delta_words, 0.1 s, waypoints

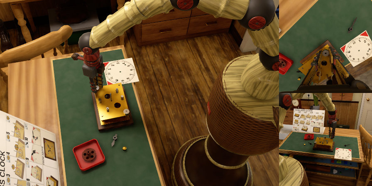R -167 1103 793, 0 100 0, 37 0 93, 23. Base. Camera 1220, 2 82 57, 100 -3 0

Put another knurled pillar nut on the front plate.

R down 5 close 9 B500499500
